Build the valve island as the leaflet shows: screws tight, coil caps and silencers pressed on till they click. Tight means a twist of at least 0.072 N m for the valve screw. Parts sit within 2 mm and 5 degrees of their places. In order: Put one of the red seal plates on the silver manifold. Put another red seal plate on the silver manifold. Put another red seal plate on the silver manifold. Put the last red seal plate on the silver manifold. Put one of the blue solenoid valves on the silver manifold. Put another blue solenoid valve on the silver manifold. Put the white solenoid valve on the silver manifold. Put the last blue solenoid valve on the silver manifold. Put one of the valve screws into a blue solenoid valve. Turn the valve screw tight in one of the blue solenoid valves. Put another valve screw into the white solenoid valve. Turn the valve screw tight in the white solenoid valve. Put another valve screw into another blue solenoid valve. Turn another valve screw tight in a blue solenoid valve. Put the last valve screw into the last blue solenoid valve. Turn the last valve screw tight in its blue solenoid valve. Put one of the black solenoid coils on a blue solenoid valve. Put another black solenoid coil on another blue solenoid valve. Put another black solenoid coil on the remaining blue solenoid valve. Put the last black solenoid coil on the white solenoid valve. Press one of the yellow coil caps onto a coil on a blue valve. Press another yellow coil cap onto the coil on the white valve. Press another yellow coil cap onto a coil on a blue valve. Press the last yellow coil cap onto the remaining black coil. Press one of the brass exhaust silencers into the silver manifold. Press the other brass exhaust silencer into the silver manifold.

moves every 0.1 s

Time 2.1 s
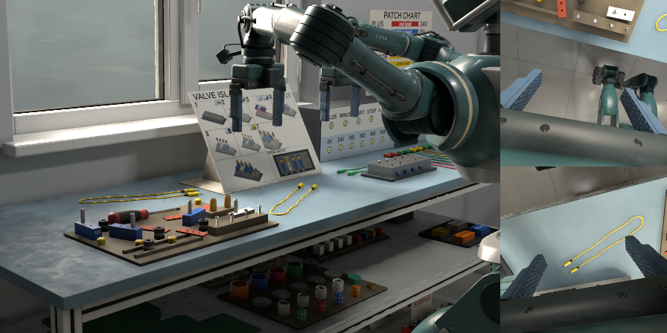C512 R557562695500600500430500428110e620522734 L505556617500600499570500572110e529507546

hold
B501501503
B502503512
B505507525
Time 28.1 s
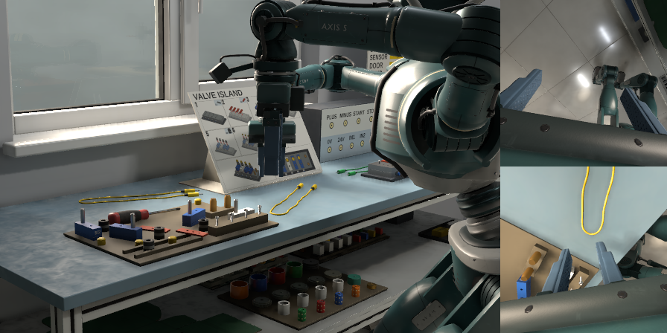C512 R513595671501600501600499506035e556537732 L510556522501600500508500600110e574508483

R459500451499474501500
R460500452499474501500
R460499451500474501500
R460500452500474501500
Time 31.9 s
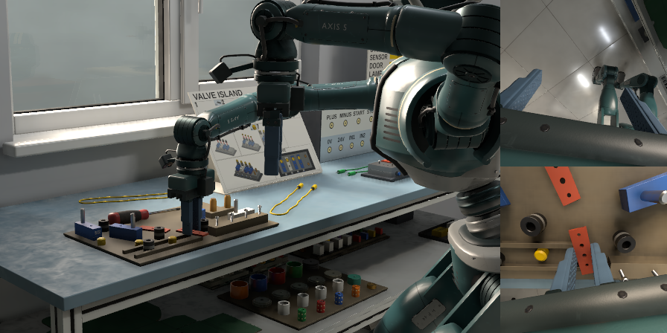C512 R472614619499600500550500586021e519548677 L510556522501600500508500600110e574507483

R502469502500501500500
R511462513500507500500
R521463526500514499500
R531475539500518499500
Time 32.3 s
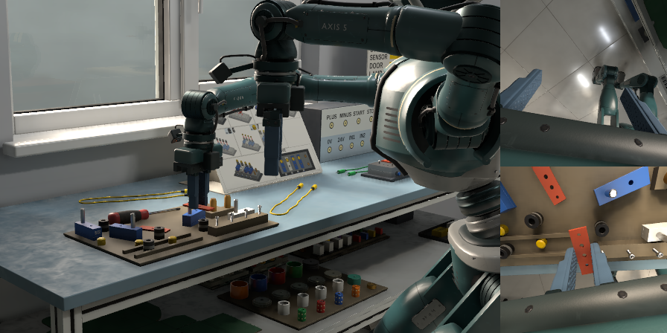C512 R476599625499600500559501581021e521540686 L510557522501600500508500600110e574507483

R539488548500520499500
R541496551500521499500
R541499552500521499500
R542501552500521498500
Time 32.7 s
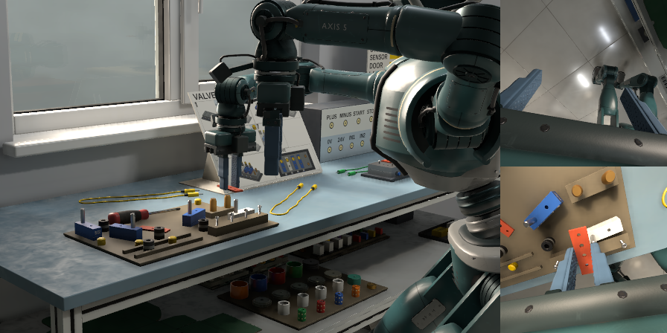C512 R493595647498600500581501559021e533537711 L510557522501600500508500600110e574507483

R543502552500522498500e545498549
R543502552500524499500
R541501552500524499500
R542501553500524499500
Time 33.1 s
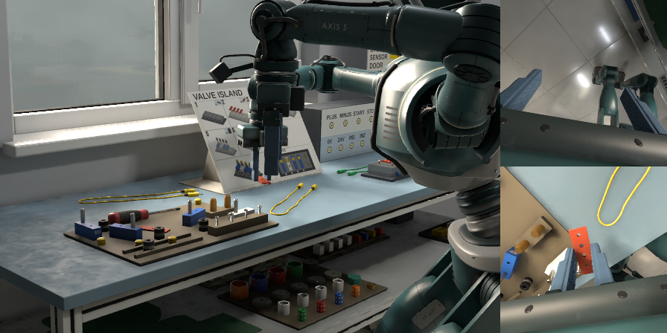C512 R511596670499600500596501527021e555538732 L510557522501600500508500600110e574507483

R542501552500525499500
R542501552500526499500
R543501552500527498500
R543501551501528498500
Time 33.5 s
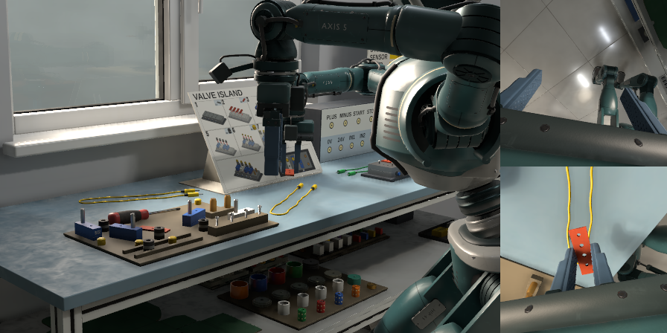C512 R529596693499600499599500488021e587540743 L510556522501600500508500600110e574507483

R543501551501528499500
R543501551500528500500e574511491
R544501551500529499500e569514484
R544500550500529499500
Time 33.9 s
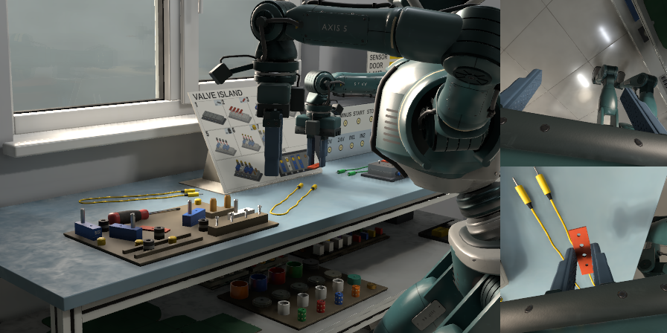C512 R548596716500600500585500447021e619545740 L511557522501600500508500600110e574507483

R543501549500529499500
R545501549501529499500
R545500550501529499500e541507474
R544501549501529500500e532506476
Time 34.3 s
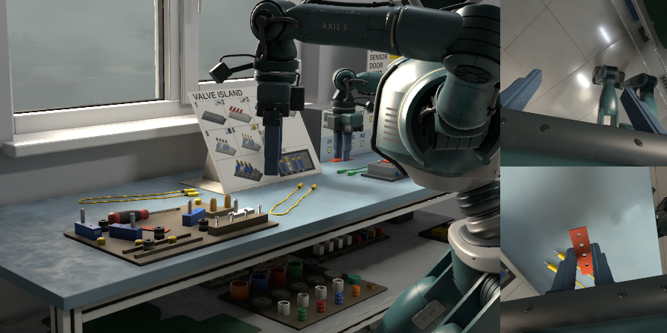C512 R567596738500600500554500416021e641548729 L510556522501600500508500600110e574507483

R544501549500529500500e526502479
R545500549500529499500e518501484
R544501548501528499500e511501489
R544501549501528499500e507500493
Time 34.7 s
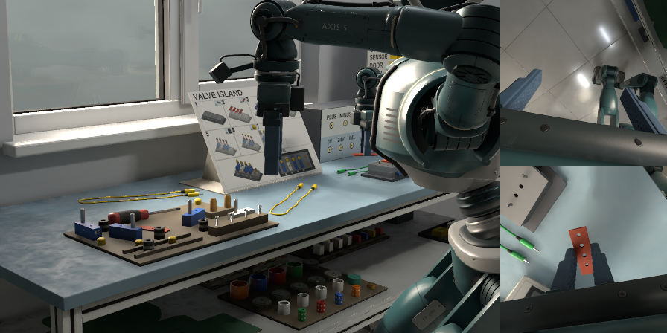C512 R584596757500600500517500401021e650549721 L510556522501600500508500600110e574507483

R544500549501528499500e503500497
R544500549501528500500e499500501
R544501550501528500500e495497505
R543502549501528499500e489497511
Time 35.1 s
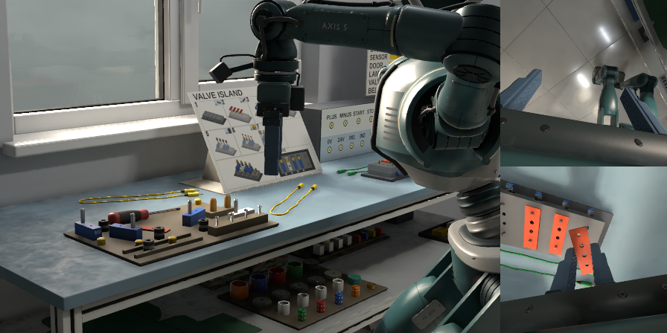C512 R606596782500600500469500405021e650548721 L510556522501600500508500600110e574507483

R542504548501527499500
R537507543501525499500
R530511535501521499500
R518512523502514499500
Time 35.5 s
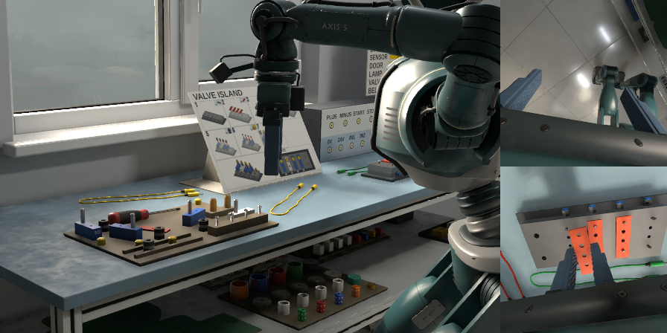C512 R621598799500600499438500421021e642547728 L510556522501600500508500600110e574507483

R508511511501508499500
R502506504
hold
R499500501501500500500
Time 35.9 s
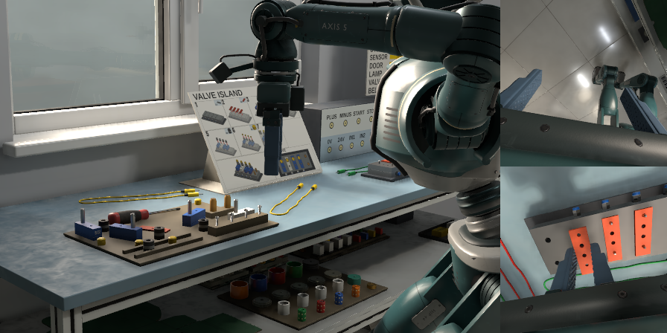C512 R625602803501600500430501428021e640548729 L510556522501600500508500600110e574507483

hold
hold
R499500500
R499502500
R500504500
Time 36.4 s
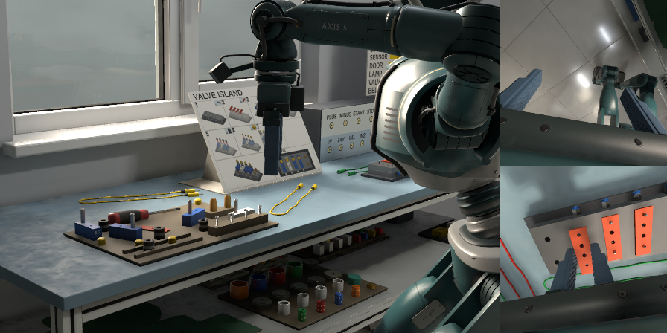C512 R625602803501600501430502428021e640548729 L510556522501600500508500600110e574507483

R500505500
R500504499
R500504499
R500505500
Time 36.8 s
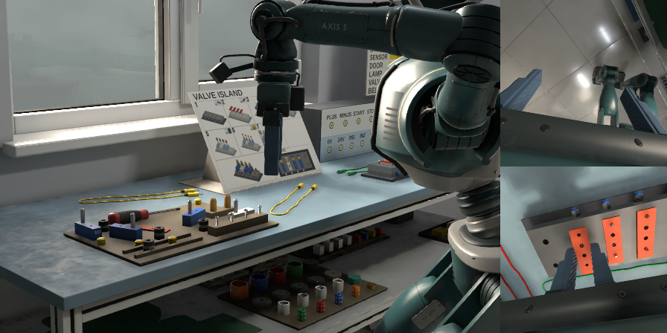C512 R625604803501600501430502428021e640548729 L510556522501600500508500600110e574507483

R500505500
R500505501500500500500
R500504501
R499504500
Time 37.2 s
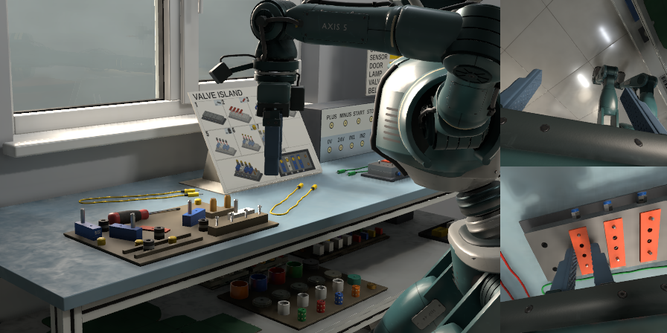C512 R625606803501600501430501428021e640549729 L510557522501600500508500600110e574507483

R499503500500500500500
hold
hold
R499501501500500500511
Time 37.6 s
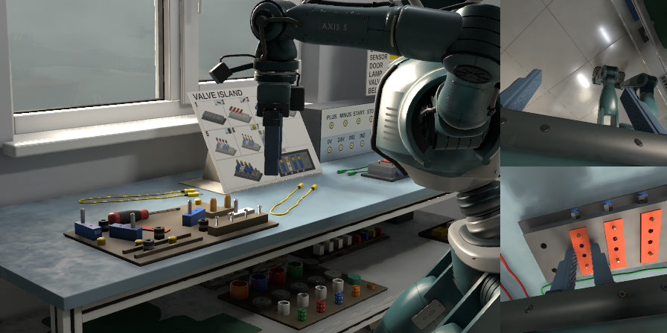C512 R625607803502600501430502428021e640549729 L510557522501600500508500600110e574507483

hold
hold
hold
R501492500
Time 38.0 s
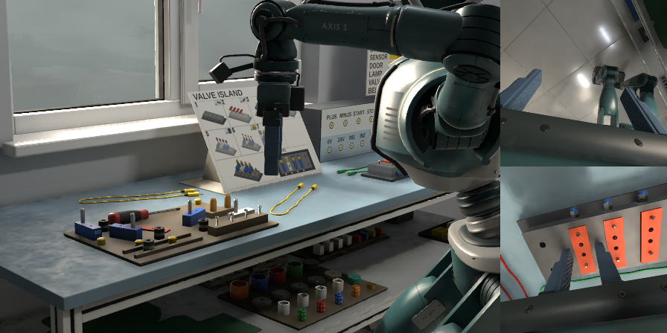C512 R624607803502600501430502428032e639549730 L510556522501600500508500600110e574507483

R501478500500498500500e502495498
R492470491500491500500
R476469477500480500500
R464476466499473500500
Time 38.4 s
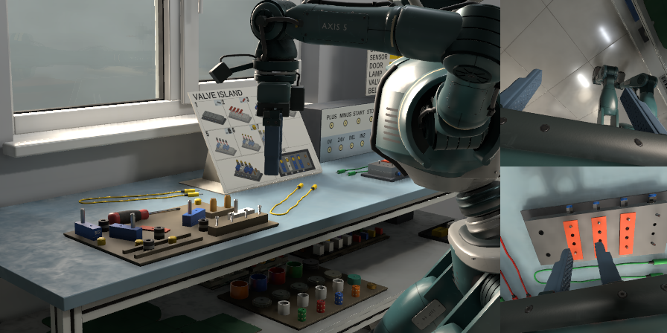C512 R620595799502600501442502418032e643546727 L510556522501600500508500600110e574507483

R458487460499471500500e515501487
R454496457499470501500e511505490
R453499456499470501500e506505494
R453500455499470500500e502502498
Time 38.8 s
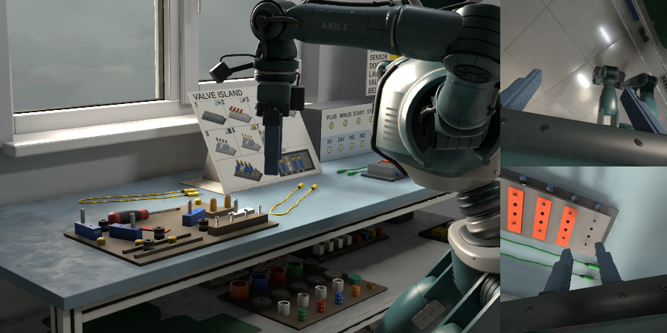C512 R600592780501600501484502401032e649547722 L510556522501600500508500600110e574507483

R453500456499470500500e498501502
R453500456498471501500e492503507
R452500456498471501500e489501510
R453501456499470501500e485499513
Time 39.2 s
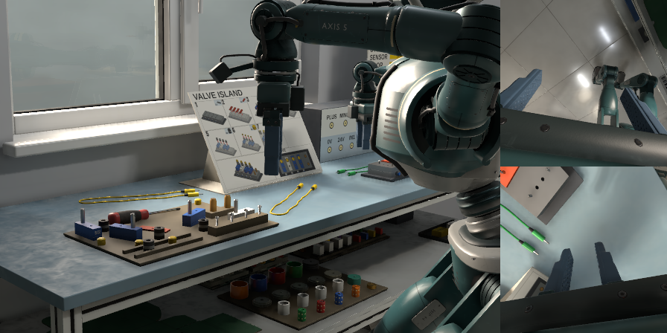C512 R583592762501600501523501403032e646547725 L510556522501600500508500600110e574507483

R453500455499470500500e478500517
R452500455499470500500
R452500456499470501500
R453500456499471501500
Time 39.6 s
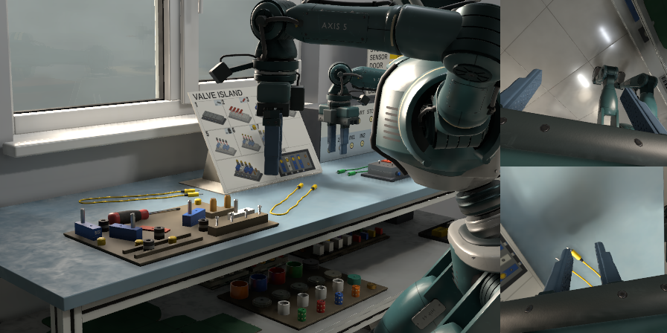C512 R560592740501600501568500427032e634546733 L510556522501600500508500600110e574507483

R453500455499470500500
R453500456500470500500e447496520
R454500457500471501500
R453499456499471501503
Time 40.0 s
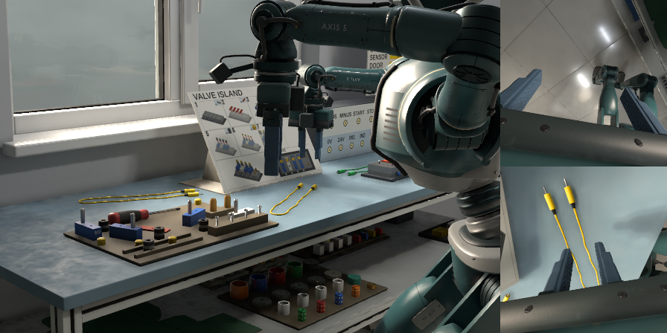C512 R542592722501600501592500460032e610543742 L510557522501600500508500600110e574507483

R453499456499471500500
R454500456500471501500
R454500456500471501500
R454499457500471501500e437492487
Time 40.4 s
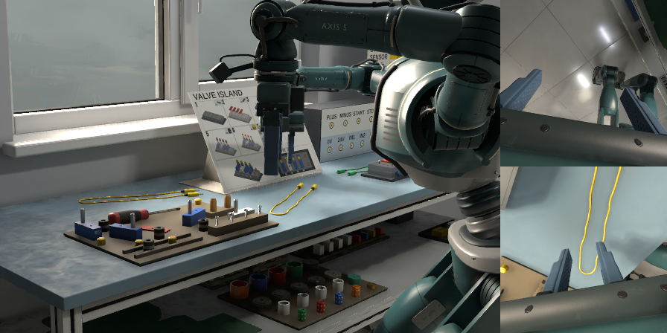C512 R519592700501600500600499510035e581540742 L510556522501600500508500600110e574507483

R453500456499470501500
R453499456499471501500
R454500457500471501500
R453500456500471501500
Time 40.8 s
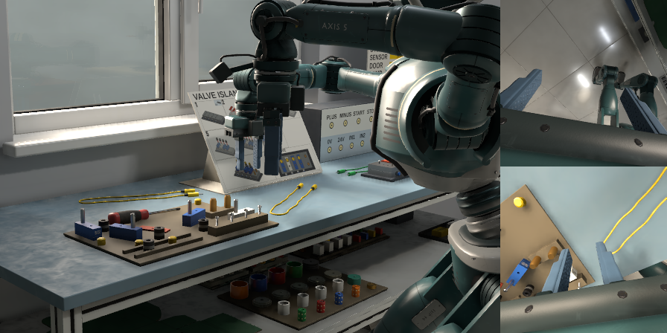C512 R499592680500600500585500553035e554538731 L510556522501600500508500600110e574507483

R453500456500471501500
R454501457500471501500
R455504459500471501500
R461508465500475501500
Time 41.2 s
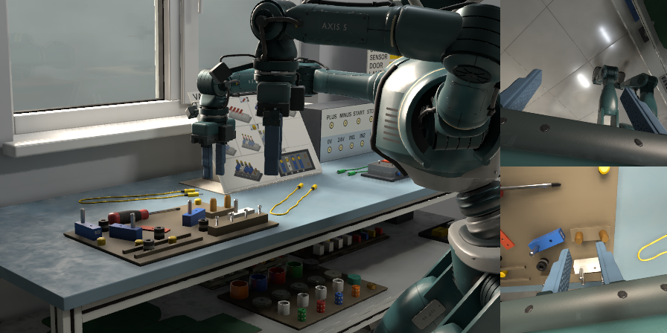C512 R479593660501600500553500585035e533539711 L510556522501600500508500600110e574507483

R472513475500481501500
R483512487500488501500
R493507496500495501500
hold
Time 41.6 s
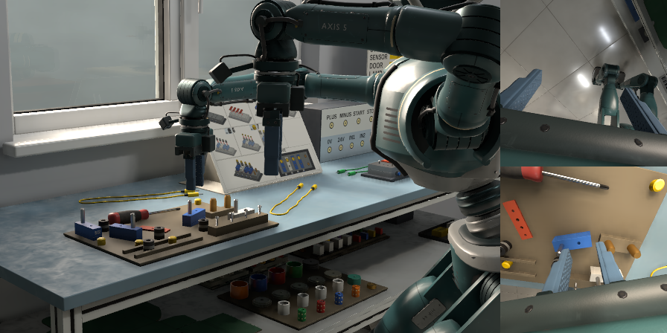C512 R471597652500600500535500594035e527541701 L510557522501600500508500600110e574507483

hold
hold
B502502500
B506508500
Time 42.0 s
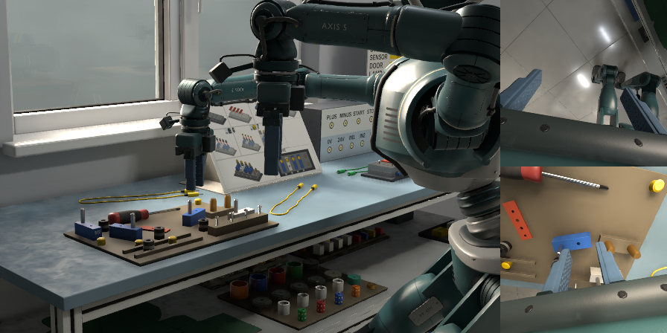C512 R470597652500600500535500594035e527541702 L510556522501600500508500600110e573507483

R499500500 B513515500
B519523500
B523528500
B525530500
